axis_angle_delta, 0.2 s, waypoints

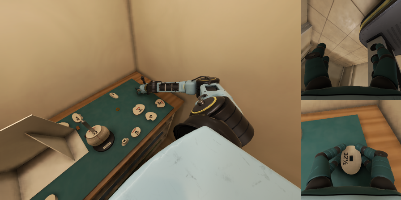R 592 -433 892, 78 -9 -62, -14 -99 -3, 20, tips 19 -18 130, 19 17 129, -19 33 131, -19 -32 131. L -79 289 505, -42 -12 -90, 62 -76 -19, 112, tips 19 66 131, 19 -66 131, -19 -66 131, -19 66 131. Base. Head -46 50. Camera 105 -56 1478, 44 -46 -77, -72 -70 0

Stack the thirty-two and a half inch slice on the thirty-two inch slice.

right position: 0.0 0.0 1.2; rotation: 0.88 -0.36 -0.31 0.1; gripper: 1.9; thumb: 0.0 0.0 0.0; index: 0.0 -0.1 0.0; middle: 0.0 -1.0 -0.1; ring: 0.0 0.9 -0.2
left position: 0.0 0.0 0.0; rotation: -0.29 -0.96 -0.06 0.1
base: 0.0 0.0 0.0
